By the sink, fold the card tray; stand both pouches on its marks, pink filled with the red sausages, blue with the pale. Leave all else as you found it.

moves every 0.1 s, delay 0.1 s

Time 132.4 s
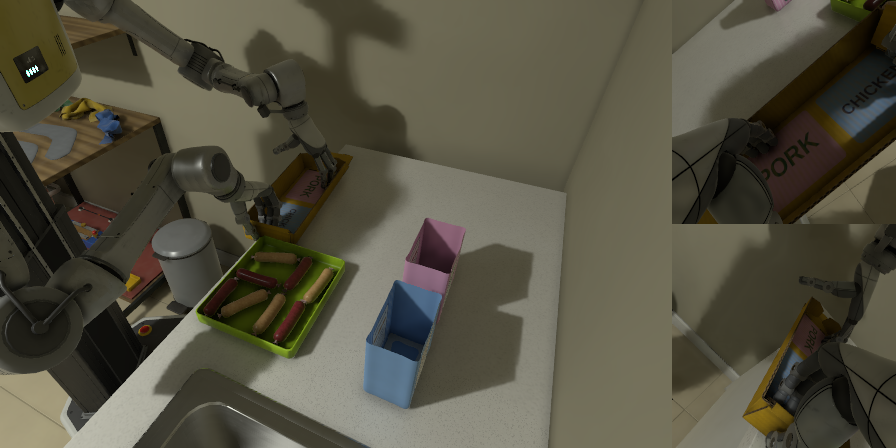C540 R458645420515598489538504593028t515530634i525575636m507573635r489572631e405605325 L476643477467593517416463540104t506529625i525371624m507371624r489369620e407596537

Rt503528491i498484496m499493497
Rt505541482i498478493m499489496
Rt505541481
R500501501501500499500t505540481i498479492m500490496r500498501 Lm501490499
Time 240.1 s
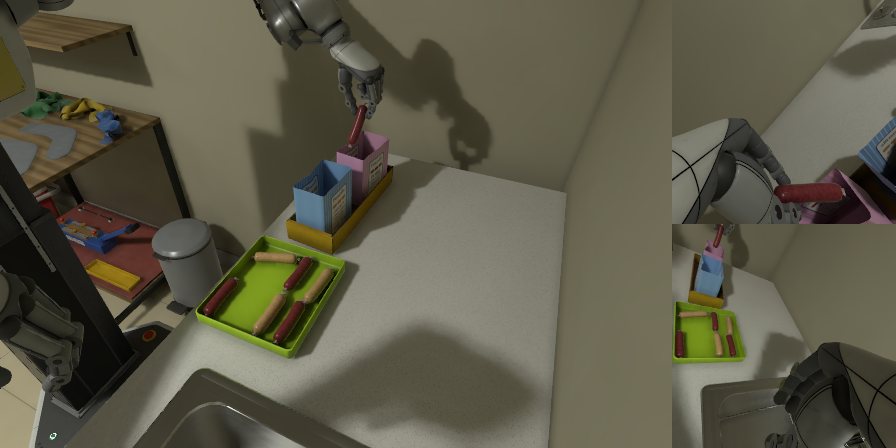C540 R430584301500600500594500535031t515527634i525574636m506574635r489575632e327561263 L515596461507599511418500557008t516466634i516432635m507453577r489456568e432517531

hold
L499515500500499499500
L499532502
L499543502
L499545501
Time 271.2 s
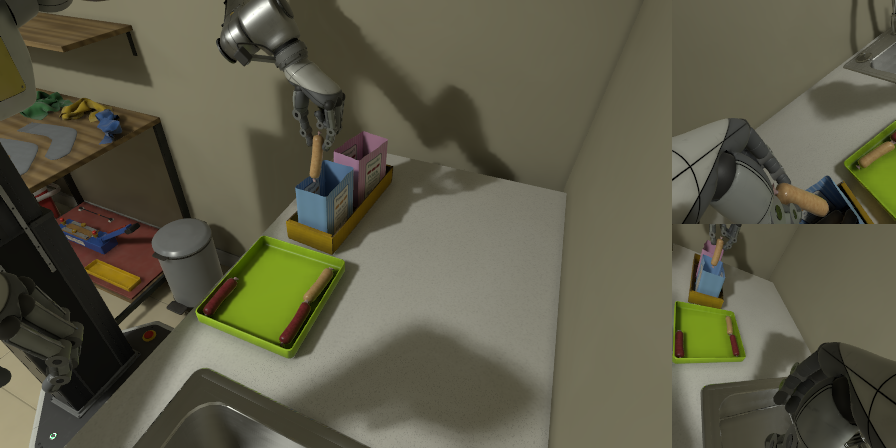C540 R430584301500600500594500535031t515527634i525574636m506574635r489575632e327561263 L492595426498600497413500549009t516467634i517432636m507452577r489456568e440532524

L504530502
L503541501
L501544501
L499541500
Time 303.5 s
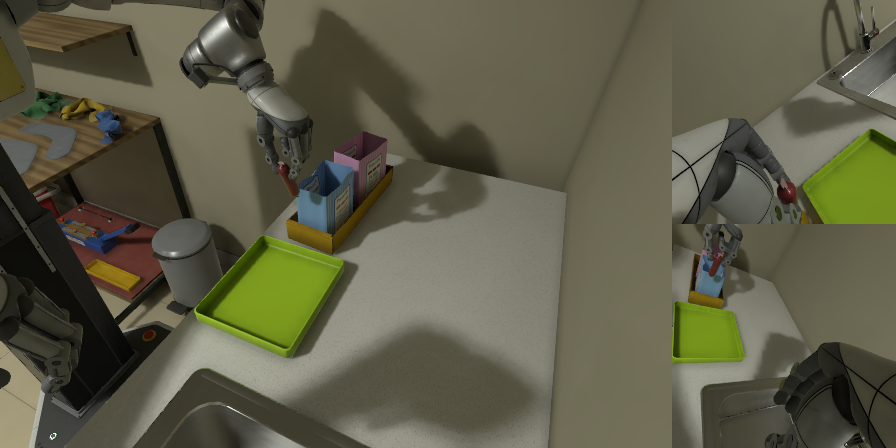C540 R430584300500600500594500535031t515527634i525574636m506574635r489575632e327561263 L479597407497600494416500554008t516467634i516432636m507453577r489456568e446545513

L531498549e481470530
L531499549500500500500e482476524
L530500549500501500500
L530499549
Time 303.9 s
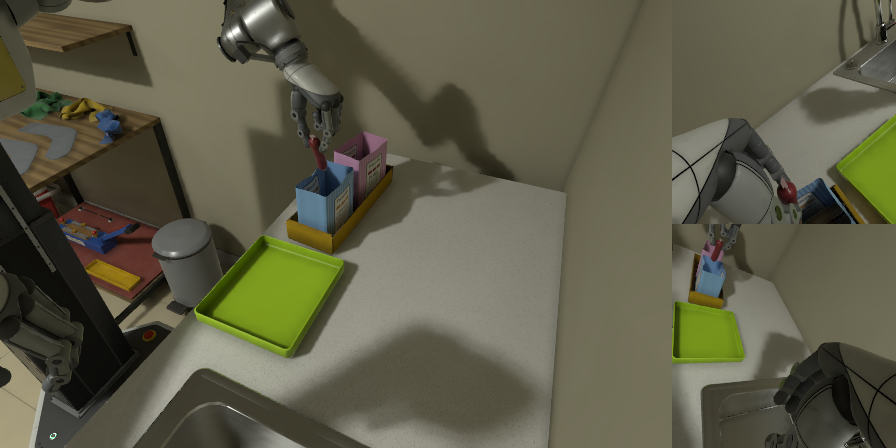C540 R430584301500600500594500535031t515527634i525574636m506574635r489575632e327561263 L493595427496600494416500554008t516467634i516432636m507453577r489456568e438533526

L530499549
L531499548
L531499548
L529499546501501499500
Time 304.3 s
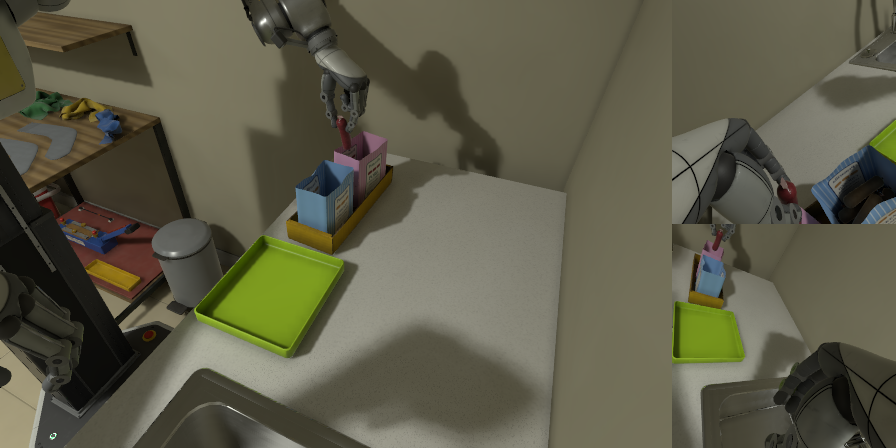C540 R430584301500600500594500535031t515527634i525574636m506574635r489575632e327560263 L506596448496600494417500555008t516467634i516432636m507453577r489456568e431524532

L525498540
L518498530
L509498517
hold
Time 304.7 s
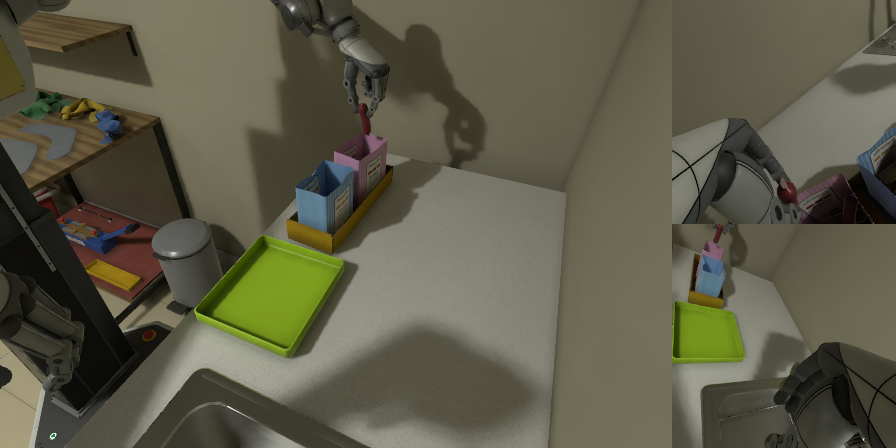C540 R430584301500600500594500535031t515527634i525574636m506574635r489575632e327560263 L517596465496600494417500556008t516467634i516432636m507453577r489456568e429521534

hold
hold
hold
L499499500
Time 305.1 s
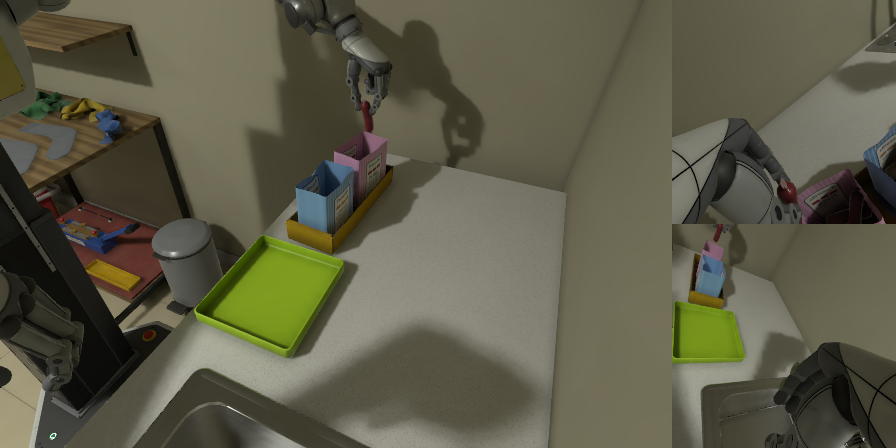C540 R430584301500600500594500535031t515527634i525574636m506574635r489575632e327560263 L518595467497600495417500556008t516467634i516432636m507453577r489456568e429521534

L499508500
L498522499499501501500
L498535498
L498542498e508522493
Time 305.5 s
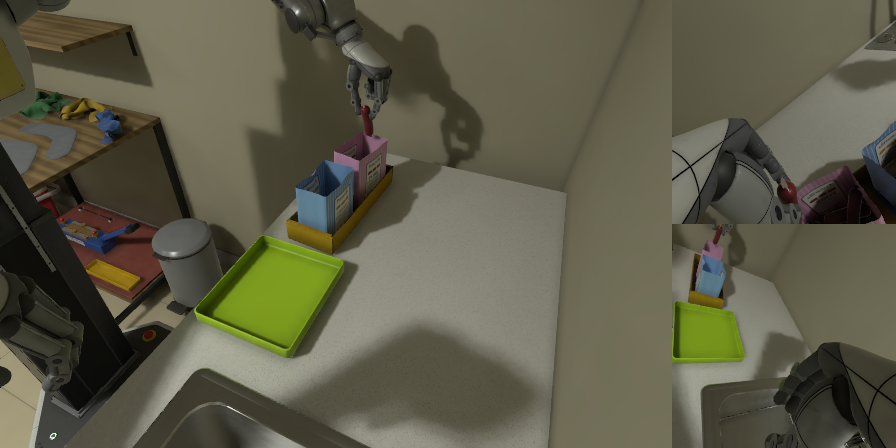C540 R430584301500600500594500535031t515527634i525574636m506574635r489575632e327560263 L518600466496600494417500556008t516467634i516432636m507453577r489456568e430523533

L498541499
L498534500
L498526500
L498520500
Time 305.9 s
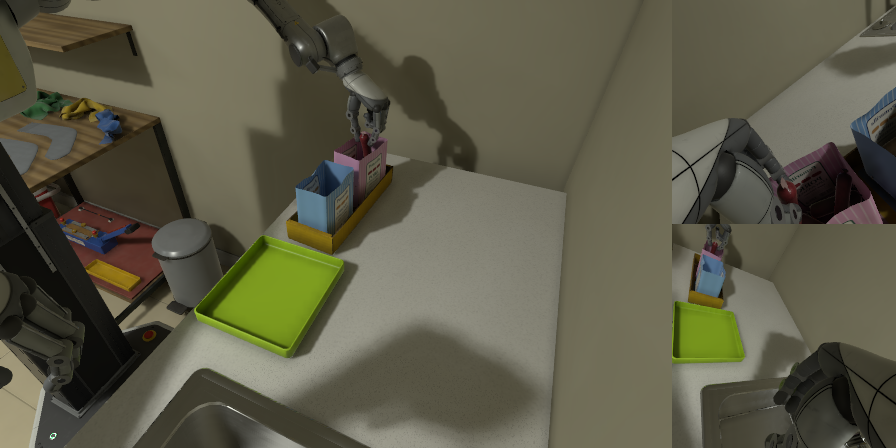C540 R430584301500600500594500535031t515527634i525574636m506574635r489575632e327561263 L518617466495600494418500557008t516467634i516432636m507453577r489456568e432532531

L498514500t500499500i500501500
L499506500t500501500i500501500
Li500499500
hold
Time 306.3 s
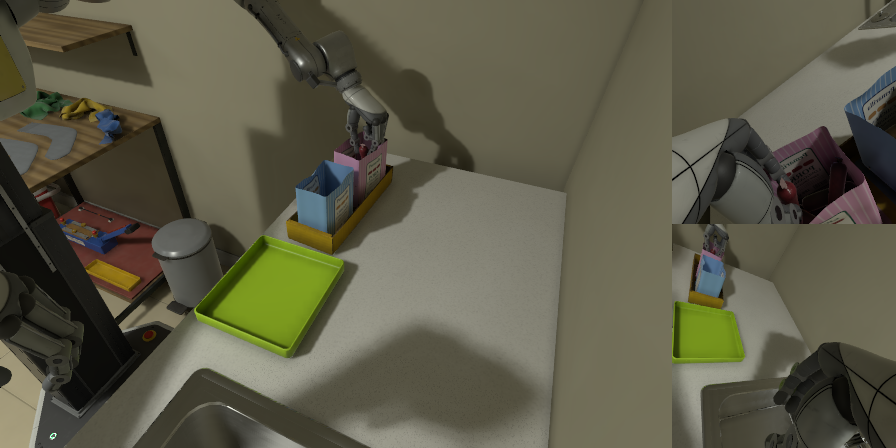C540 R430584301500600499594500535031t515527634i525574636m506574635r489575632e327561263 L518623466495600494418500557009t516468634i516432636m507453577r489456568e433536530

Lt500501500i500498500
Li500498500
Lt499504500i499495500m500500502r500500501
Lt500502500i500496500r500500502
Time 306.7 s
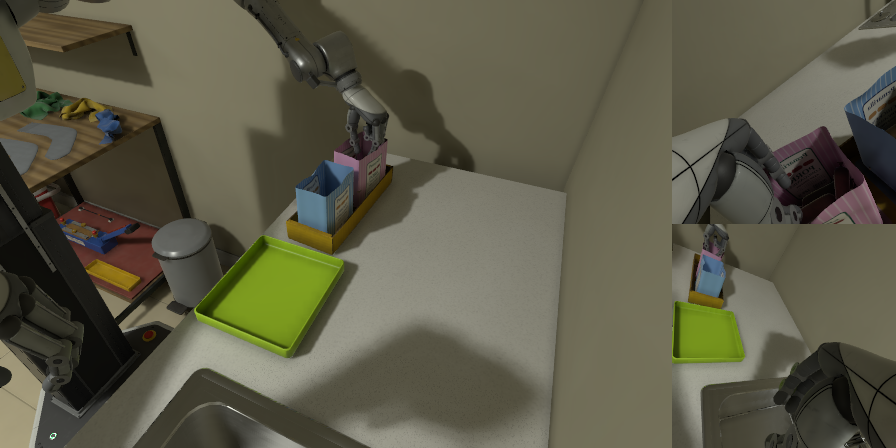C540 R430584301500600500594500535031t515527634i525574636m506574635r489575632e327561263 L518623466496600494418500557011t515469634i517431636m507453577r489456568e433536530

Lm500500502r500500502
Lm500500502r500500502
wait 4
L498498499
hold
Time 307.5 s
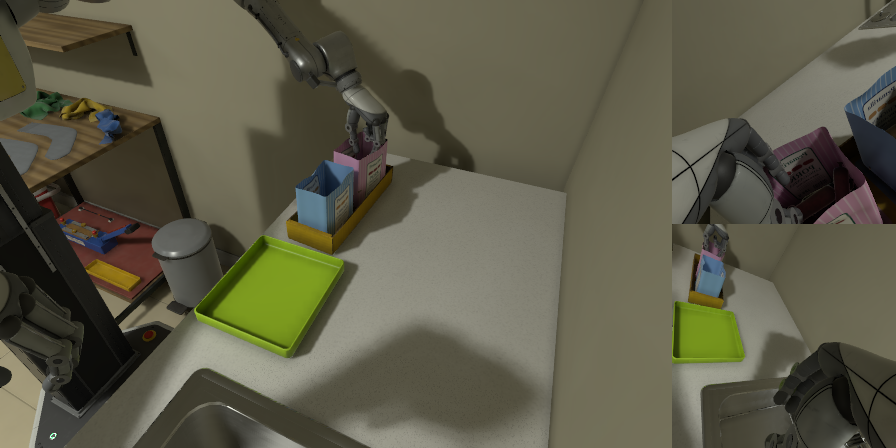C540 R430584301500600500594500535031t515527634i525574636m506574635r489575632e327561263 L518623466496600494418500557015t515471634i517427636m507453580r489456571e433536530

hold
hold
L498482499
L497463500
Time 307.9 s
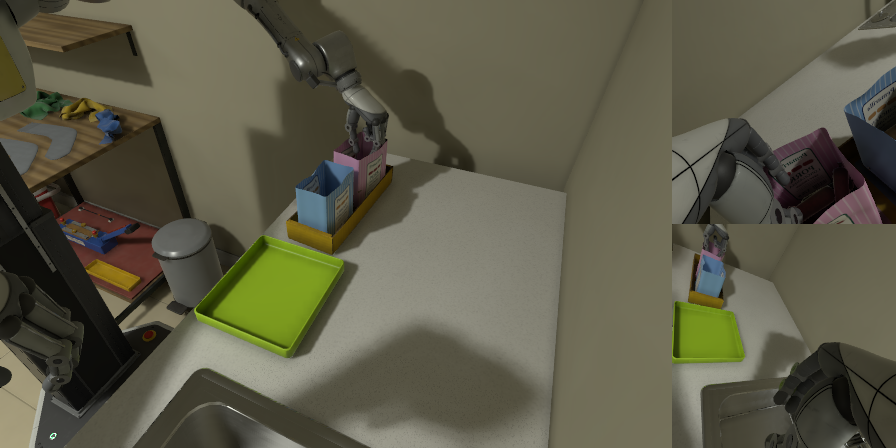C540 R430584301500600500594500535031t515527634i525574636m506574635r489575632e327561263 L517623466496600494418500557015t515471634i517427636m507453580r489456571e433536530

L492450503
L485449507t500502500
L473455514t499505500i499496499
L462463520t499508500i500493499
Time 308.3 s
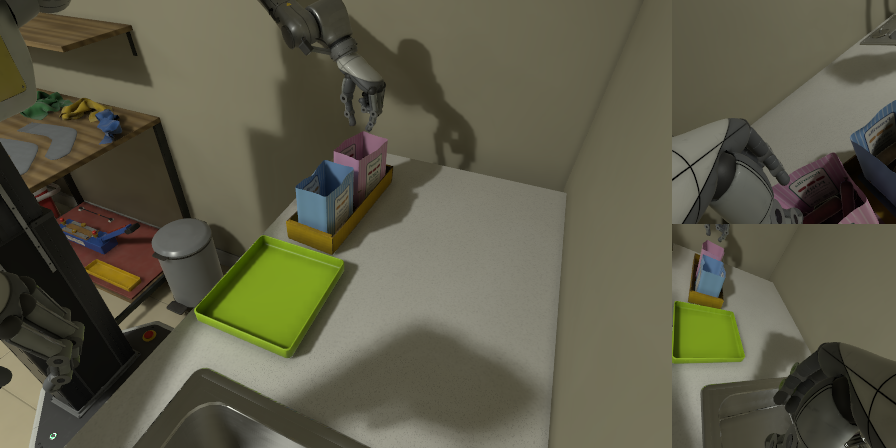C540 R430584301500600500594500535031t515527634i525574636m506574635r489575632e327561263 L515606467496600494417500556015t515471634i517427636m507453580r489456571e429524535

L457468524t499510500i500490500
L456471524t498510500i500489500
L462476520t499508500
L471481515
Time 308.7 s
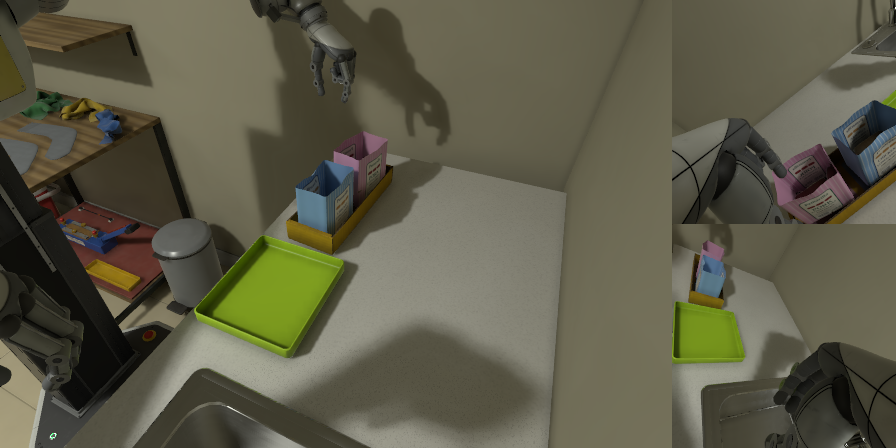C540 R430584301500600500594500535031t515527634i525574636m506574635r489575632e327561263 L497590478497600494417501556034t513484634i516414635m507453580r489456571e414505542

L484490508
Li500499500
L499500500
hold
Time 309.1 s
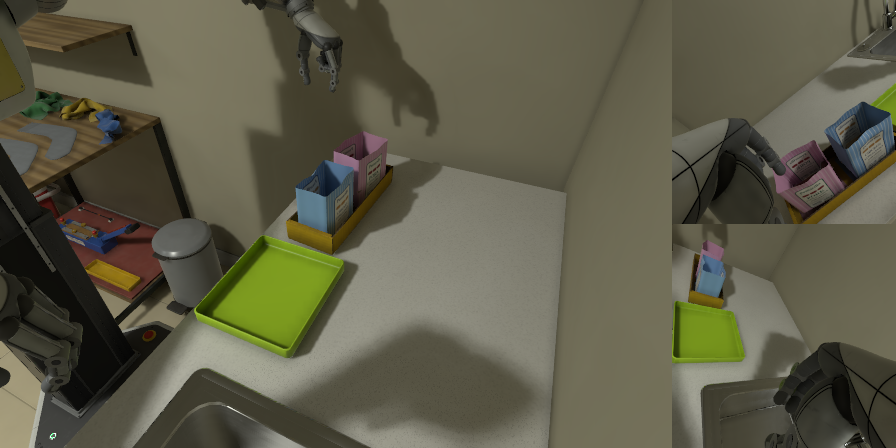C540 R430584301500600500594500535031t515527634i525574636m506574635r489575632e327561263 L491587480496600494418500557038t512487634i516412635m507453580r489456571e407496542

hold
hold
hold
hold
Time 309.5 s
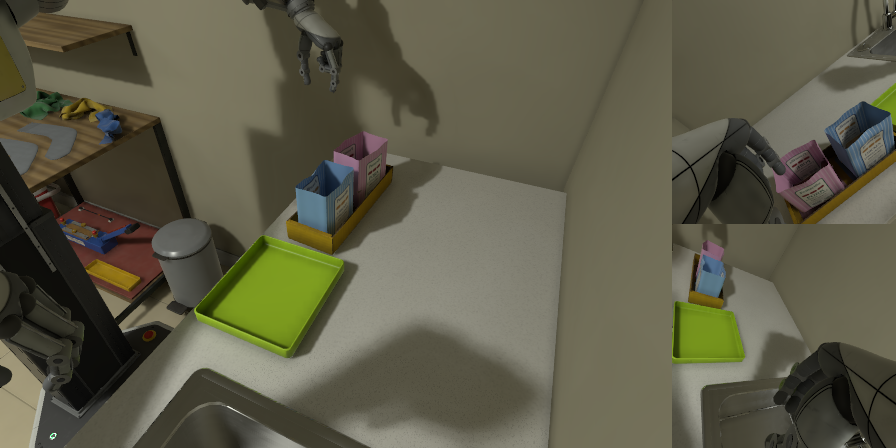C540 R430584301500600499594500535031t515527634i525574636m506574635r489575632e327561263 L491587481496600494418500557038t512487634i516412635m507453580r489456571e407496542

hold
hold
hold
hold
hold
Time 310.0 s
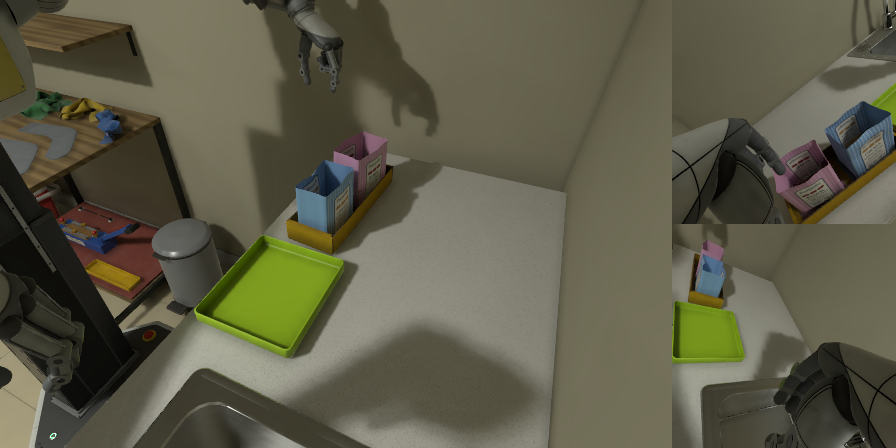C540 R430584301500600500594500535031t515527634i525574636m506574635r489575632e327561263 L491587480496600494418500557038t512487634i516412635m507453580r489456571e407496542

hold
hold
hold
hold
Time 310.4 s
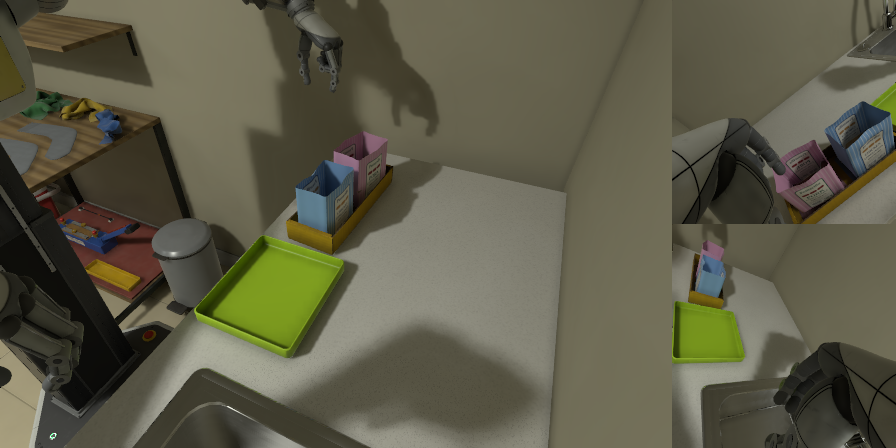C540 R430584301500600500594500535031t515527634i525574636m506574635r489575632e327561263 L491587480496600494418500557038t512487634i516412635m507453580r489456571e407496542

done
